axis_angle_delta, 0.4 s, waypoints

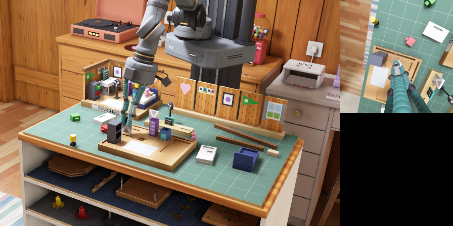R 563 245 80, 23 -3 -97, -13 -99 0, 11. Base. Camera 1374 1336 681, -62 -68 -38, -76 65 7

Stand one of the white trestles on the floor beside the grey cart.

position: 0.0 0.0 -0.3; gripper: 0.8
base: 0.0 0.0 0.0
